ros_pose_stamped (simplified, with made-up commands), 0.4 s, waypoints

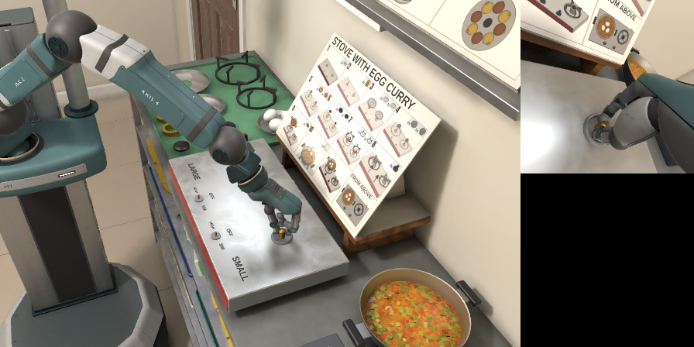R 506 518 84, 0 0 -100, 67 74 0, 0, tips 15 36 124, 18 58 125, 7 45 70. Base. Camera 1222 179 887, -72 29 -63, 37 93 0
pose: {position: {x: 0.5064, y: 0.5183, z: 0.0844}, orientation: {x: 0.358, y: 0.934, z: 0.002, w: 0.001}}
gripper: {position: 0.0003}
thumb: {thumb_x: 0.0151, thumb_y: 0.0358, thumb_z: 0.1244}
index: {index_x: 0.0181, index_y: 0.0575, index_z: 0.1251}
middle: {middle_x: 0.0066, middle_y: 0.0448, middle_z: 0.0696}
base: {forward: 0.0000, left: 0.0000, turn_left: 0.000}

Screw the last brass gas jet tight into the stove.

pose: {position: {x: 0.5063, y: 0.5176, z: 0.0843}, orientation: {x: 0.357, y: 0.934, z: 0.002, w: 0.000}}
gripper: {position: 0.0060}
thumb: {thumb_x: 0.0133, thumb_y: 0.0324, thumb_z: 0.1236}
index: {index_x: 0.0189, index_y: 0.0626, index_z: 0.1243}
middle: {middle_x: 0.0065, middle_y: 0.0447, middle_z: 0.0692}
